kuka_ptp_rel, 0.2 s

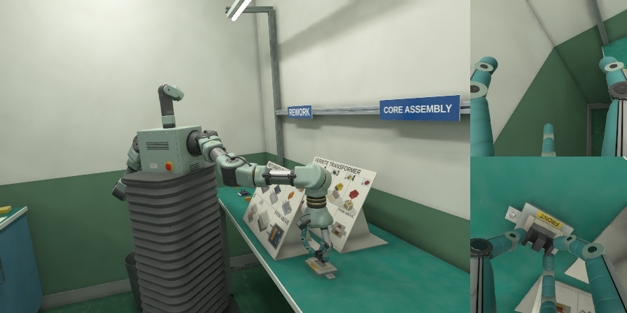R joints 107 135 -96 55 -138 107 20, -166 -774 51, -1 0 -100, 69 72 0, 35, tips 0 -42 146, 14 8 146, -15 9 146. L joints -8 39 27 144 -142 59 -103, 448 315 272, 94 -33 -7, -33 -94 -5, 142, tips 0 82 147, 71 -41 147, -71 -41 147. Torso joints 352. Base. Camera -1048 -1073 520, 82 54 -16, 54 -84 -9

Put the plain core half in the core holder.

R: PTP_REL {A1 0.07, A2 -0.06, A3 -0.06, A4 0.18, A5 -0.05, A6 0.04, A7 0.23}
R: GRIP(20.1)
